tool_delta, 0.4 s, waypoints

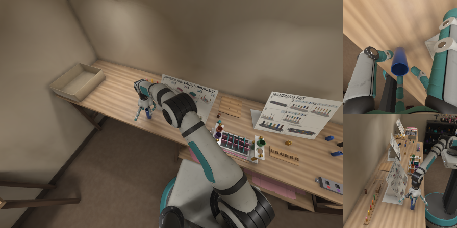R -178 779 551, 0 100 0, 93 0 -37, 59, tips 0 -38 147, 113 -37 129, 22 30 147, -22 31 147, -113 -36 129. Base. Camera 1676, 0 83 55, 100 0 0

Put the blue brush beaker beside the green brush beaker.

R500500500500500500488t500507500i500500500m496495500r504494500l500500501 B500500500
